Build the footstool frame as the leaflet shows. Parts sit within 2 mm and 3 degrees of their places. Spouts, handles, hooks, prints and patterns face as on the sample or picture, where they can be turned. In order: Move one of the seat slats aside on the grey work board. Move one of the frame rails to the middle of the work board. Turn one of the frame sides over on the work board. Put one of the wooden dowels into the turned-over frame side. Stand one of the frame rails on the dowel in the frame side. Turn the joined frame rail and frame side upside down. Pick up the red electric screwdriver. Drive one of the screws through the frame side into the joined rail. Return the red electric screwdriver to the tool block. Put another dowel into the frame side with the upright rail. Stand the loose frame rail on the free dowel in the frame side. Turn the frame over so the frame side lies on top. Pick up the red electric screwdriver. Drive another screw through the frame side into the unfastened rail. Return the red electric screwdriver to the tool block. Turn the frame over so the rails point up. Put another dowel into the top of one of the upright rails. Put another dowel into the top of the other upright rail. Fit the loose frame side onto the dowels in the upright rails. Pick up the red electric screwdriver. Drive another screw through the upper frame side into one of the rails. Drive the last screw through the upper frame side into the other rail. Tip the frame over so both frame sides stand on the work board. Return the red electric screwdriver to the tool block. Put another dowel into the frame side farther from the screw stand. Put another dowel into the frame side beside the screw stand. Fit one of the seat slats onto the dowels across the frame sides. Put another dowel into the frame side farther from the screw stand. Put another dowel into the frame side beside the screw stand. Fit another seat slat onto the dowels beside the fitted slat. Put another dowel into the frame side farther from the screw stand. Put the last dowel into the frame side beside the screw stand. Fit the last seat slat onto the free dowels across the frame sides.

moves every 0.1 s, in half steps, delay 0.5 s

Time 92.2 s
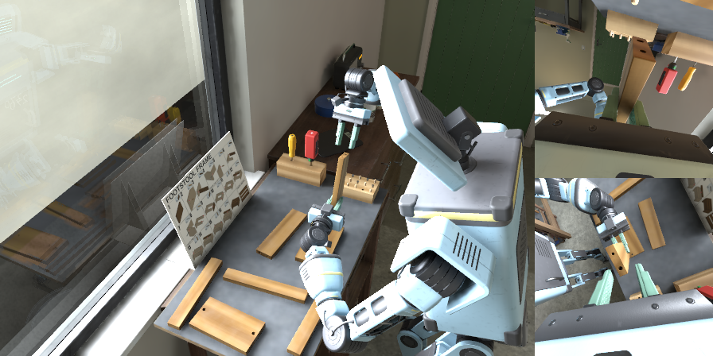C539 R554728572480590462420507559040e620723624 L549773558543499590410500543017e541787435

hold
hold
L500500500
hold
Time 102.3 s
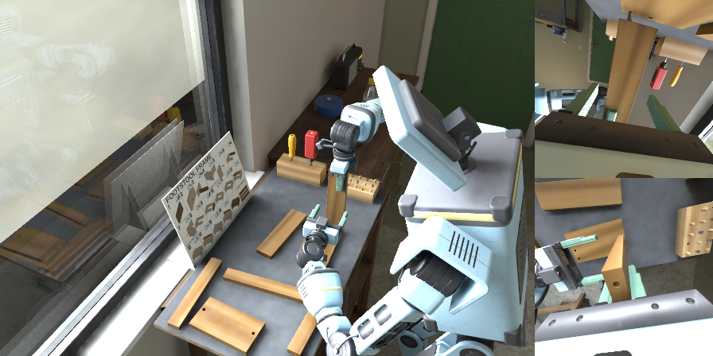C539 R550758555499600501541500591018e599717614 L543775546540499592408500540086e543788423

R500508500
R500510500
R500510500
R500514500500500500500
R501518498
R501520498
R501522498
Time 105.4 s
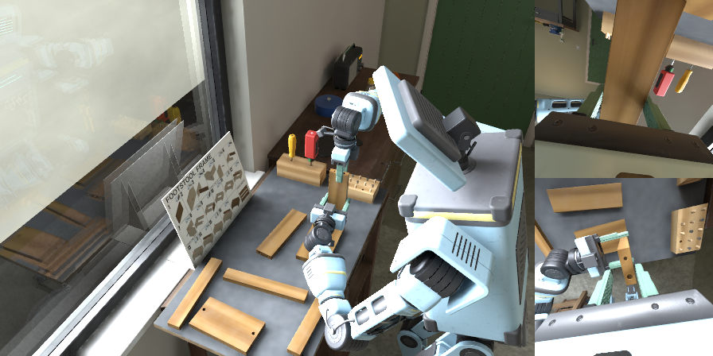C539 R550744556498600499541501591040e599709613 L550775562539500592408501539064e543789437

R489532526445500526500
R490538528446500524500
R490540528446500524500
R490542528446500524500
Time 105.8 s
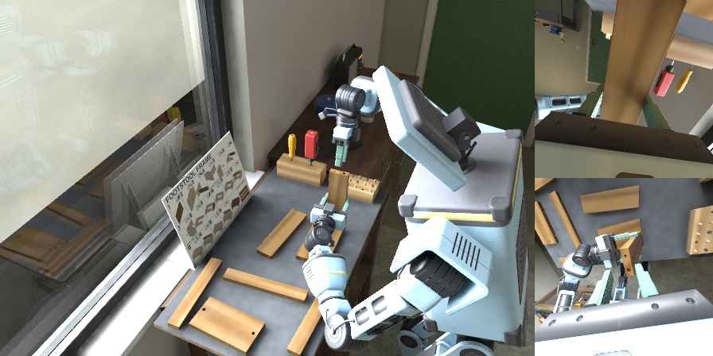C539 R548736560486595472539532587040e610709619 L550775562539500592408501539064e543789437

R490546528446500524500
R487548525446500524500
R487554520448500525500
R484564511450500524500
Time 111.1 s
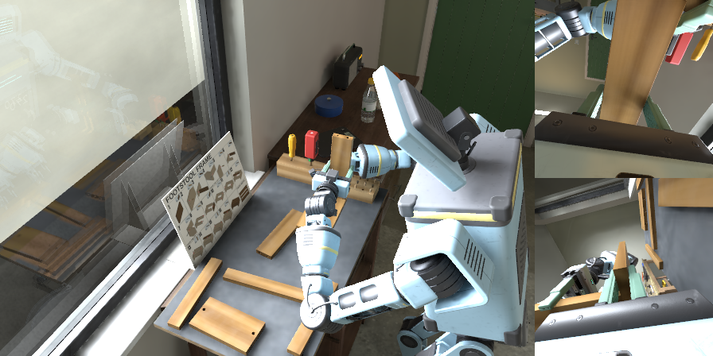C539 R533772560458500409497600501018e634770610 L550739562539500592408498539064e526773442

R480466506524502556500e479502493 L519524486523502558500
R484466506524502556500 L516530487524500556500
R487462505526502555500 L514530489524500556500
R490462502526502555500 L508534491524500556500
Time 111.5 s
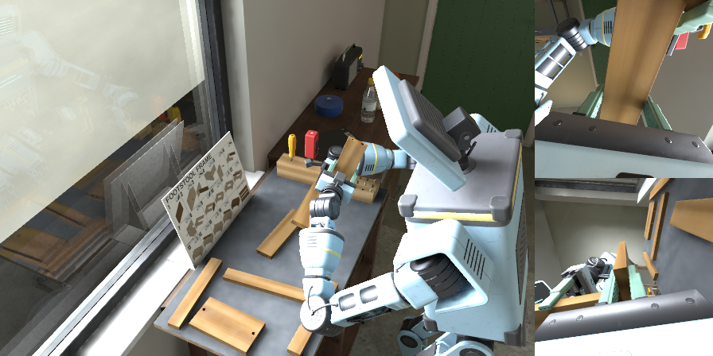C539 R529767561458500409470594514018e631771608 L555740559540499592413468537064e526773440

R493462501524502554500 L506534492524500556500
R498462499525502557500 L501536494523500558500
R501462498525502557500e493500497 L498536495523500558500
R506464496526502555500e496498498 L493536497525500557500
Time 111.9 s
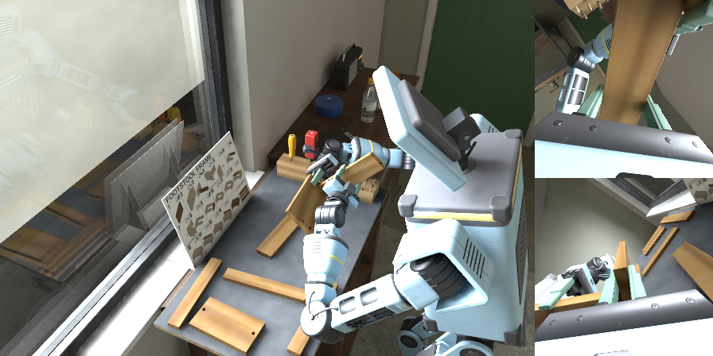C539 R525760563457499410435570531018e626771607 L559746556540499591435429528064e526774436

R509464495526502555500e499502497 L489536500525500557500
R512466492526500555500e500506496 L486534503525498557500
R516468489527500558500e501508494 L483534504525498557500
R520470489525500557500e505510493 L481530505525500557500
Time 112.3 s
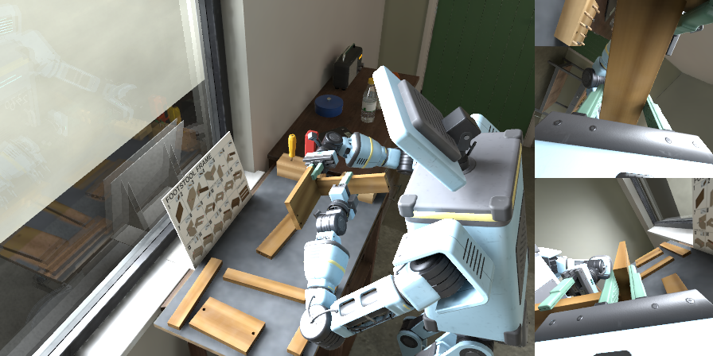C539 R524751563456499410414531541018e623772605 L560754555542499591470405513064e526774432

R523474488525502557500 L478528506526500555500
R526478485526500555500 L474524509528498556500
R529480484528500556500 L472520510528498556500
R531484483528500556500 L469518511528498556500
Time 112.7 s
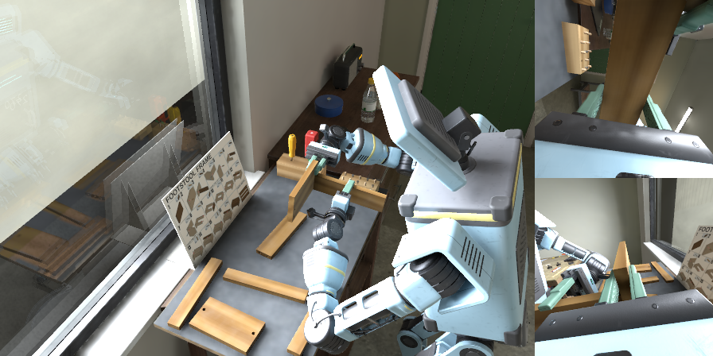C539 R526744561456499410411486544018e622772605 L558762555542499591511401494064e529776430

R531490483526500555500 L467516512528498556500
R532496481526500555500e521518487 L467512512528498556500
R534502482526500555500 L467510512527498553500
R534508482527500553500 L468506514527500553500
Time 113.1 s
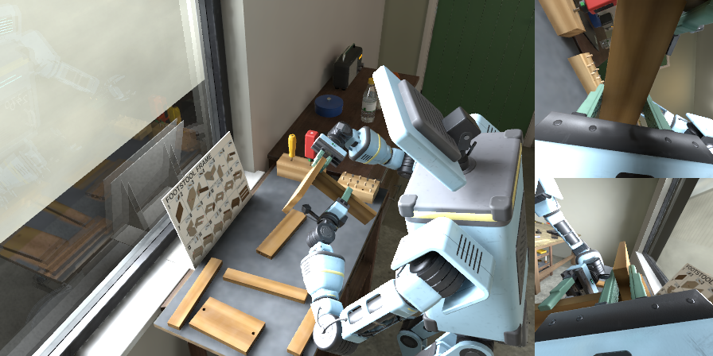C539 R531738558456499410426444537018e624774603 L553768557543499590549416476064e535782432

R534516482525500552500 L468506512528500551500
R529520484523500547500 L473506512524498545500
R523524486518500538500 L476506509521498537500
R515524491513502525500 L487510505514500523500
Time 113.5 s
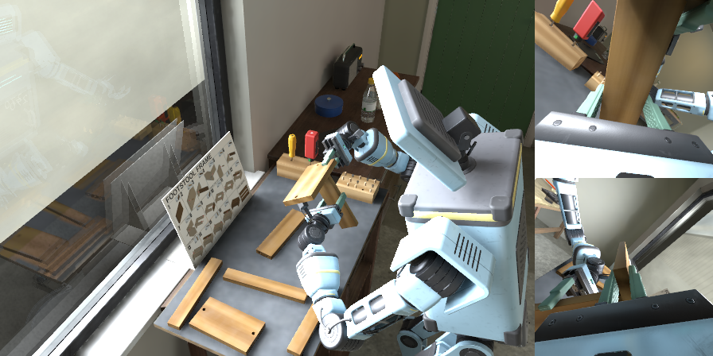C539 R538736554456499410457413522018e627778601 L546772559543499590578450462064e539786436

R508522497505502513500 L493512501508500512500
R504514500502500505500 L497508501
L500502500502498501500
R500502500 L501498498
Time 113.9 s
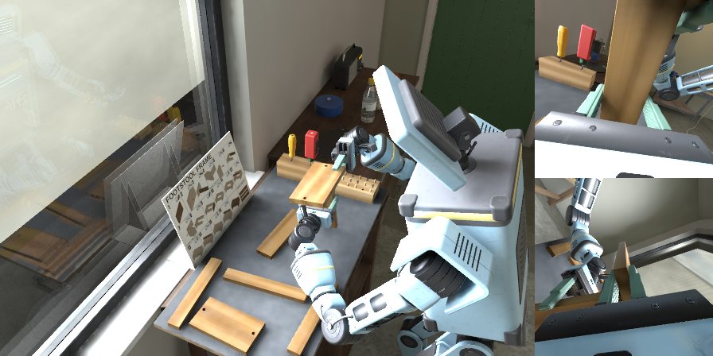C539 R544739550456500410492400505018e632783596 L539774562544499590589489456064e541787441

hold
hold
R499502502 L500498500
R499508502 L500504500
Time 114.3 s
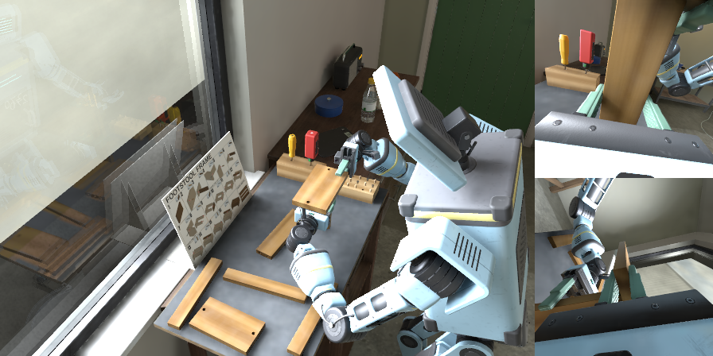C539 R546743549456500410501400500018e635786593 L538776563544499590590500456064e542787443

R499516502 L500512500
R499518502498502499500 L501516498500500500500
R499516502497502501520 L501514498
R500510500
R500504500
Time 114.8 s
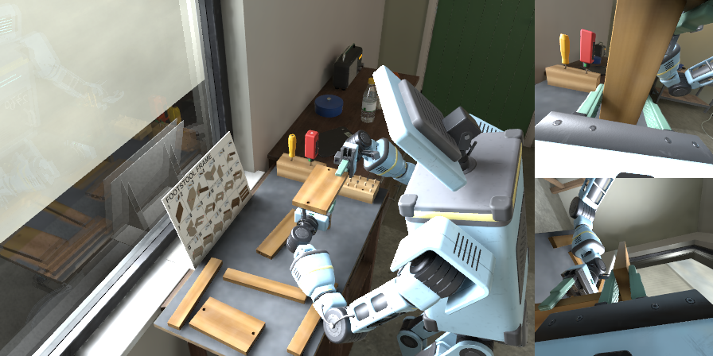C539 R546743549456500410501400500018e635786593 L538777563544499590590500456064e543787443

L500500500498500499500
R502500501
R507500509
R512500523501500498500
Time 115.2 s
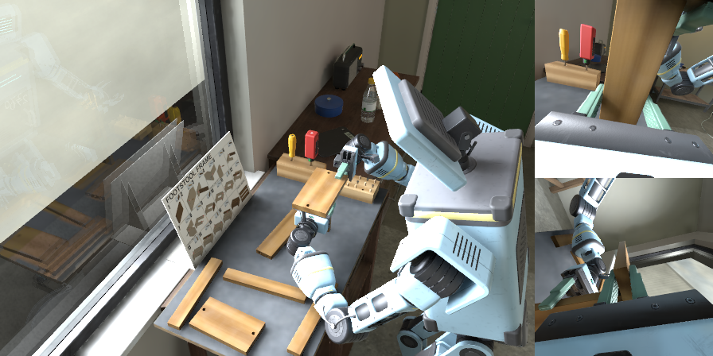C539 R546747550456499410501400500027e636787592 L538780563544499590590500456064e544788443

R518500543500500496500e521486522
R525500559500500491500
R516500564501500472500
R503500558501502452530
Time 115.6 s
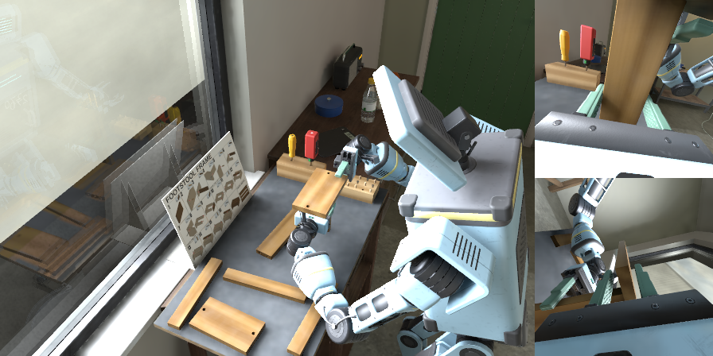C539 R546747550456499410501400501038e636787592 L538780563544498590590500456064e544788443

R494500554500506441500
R491502551500508439500 L500500500
R490500548502510440500
R489498545502514440500
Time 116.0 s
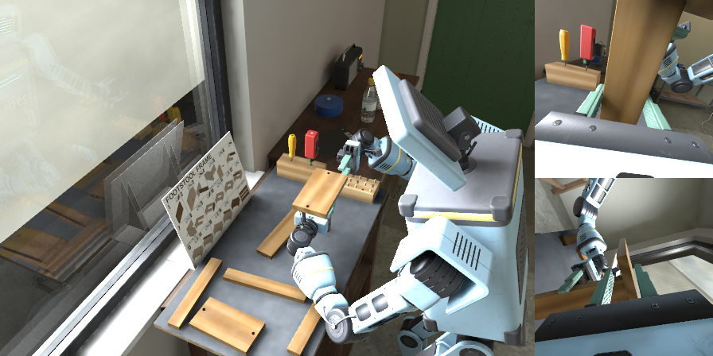C539 R550747560455501410495400501038e641785596 L538780563544498590590499456064e544788443

R489500545502516440500
R489500545502520440500
R487498545502522440500e484442532
R487498545504526441500
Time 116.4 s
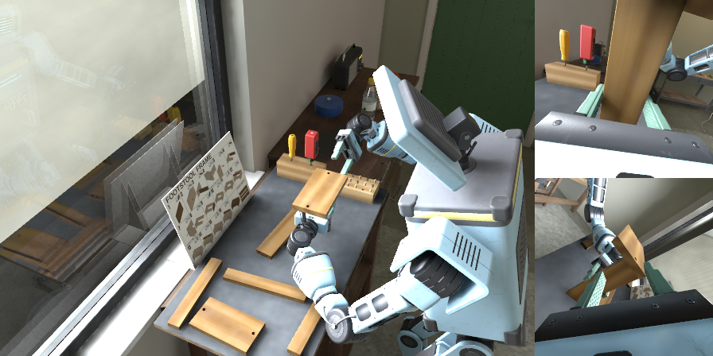C539 R549747572457521412454411502068e641773607 L538780563544498590590499456064e544788443

R488500543505528443500
R488498543504530445500
R488498543505534448500
R485498544507536449500
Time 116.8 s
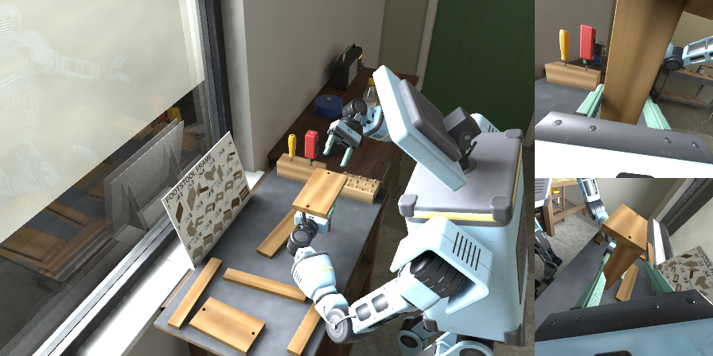C539 R546747581460541418420441509068e637761616 L538780563544498590590499456064e544788443

R485498544506538450500
R488496543508540451500
R488498543509542454500
R488498543510544456500
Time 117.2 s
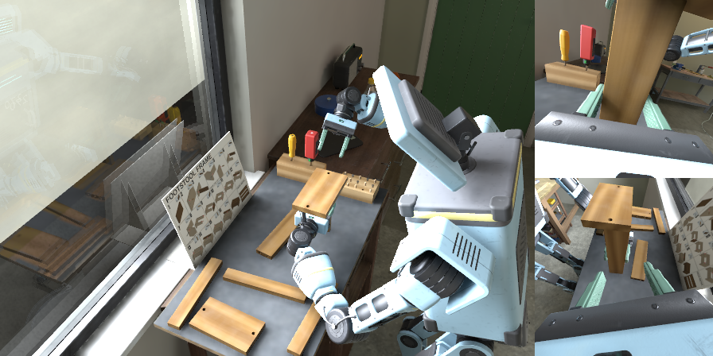C539 R544747591465559428406478527068e632750621 L538780563544498590590499456064e544788443

R487498545512546457500
R487496545513548460500e468458499
R486498542512548462500e476450500
R488498543513548464500e478450499
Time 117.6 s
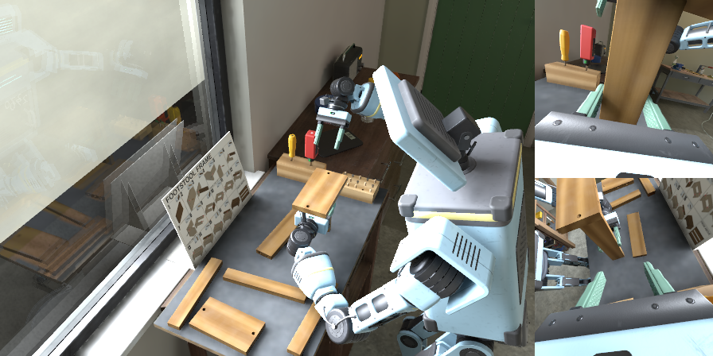C539 R541746600471575441416509553068e626741622 L538780563544498590590499456064e544788443

R489500545516552468500e479450498
R489500545517554470500e476458494
R487500545518554473500e472464490
R488504543520552474500e472464490
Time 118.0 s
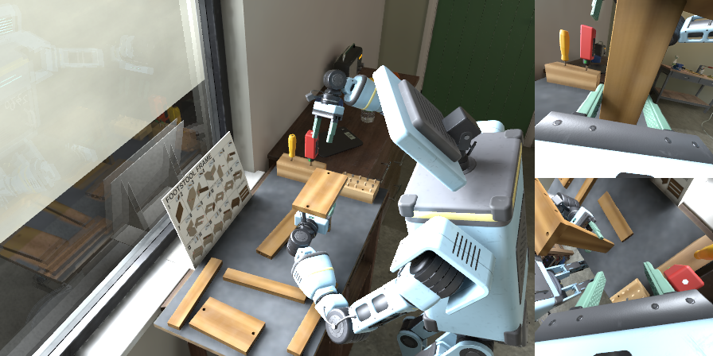C539 R538746609479587456445526579068e619733622 L538780563544498590590499456064e544788443

R487502545523554477500e472464488
R487506545521554481500
R490510539519548486500
R493518532518540488500
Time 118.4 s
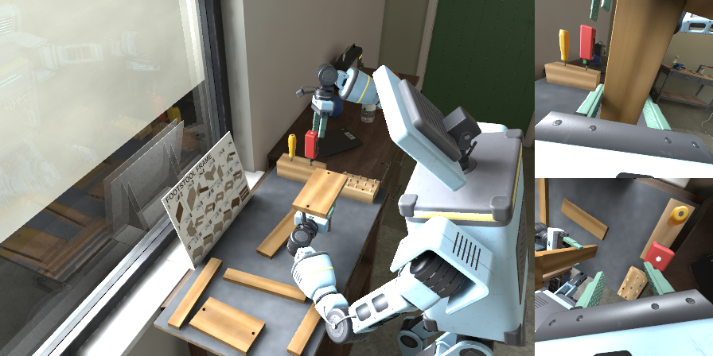C539 R535746619487596473486525596068e614723622 L538780563544498590590500456064e544788443

R496520520512526492500
R498520510506514496500
R498514504
R500504500502500501500
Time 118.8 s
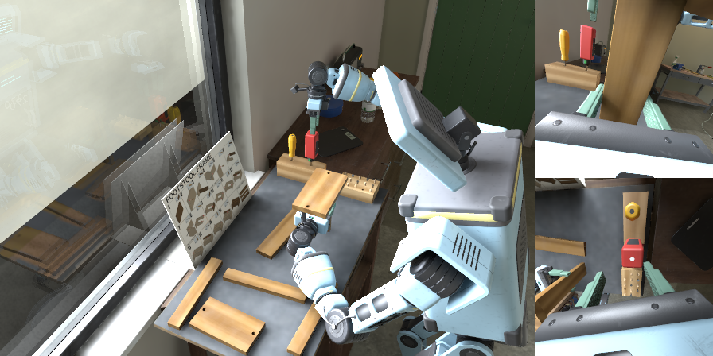C539 R533747629496600491528509595068e607716619 L538780563544498590590500456064e544788443

R500500500
hold
hold
R497506497502498501500
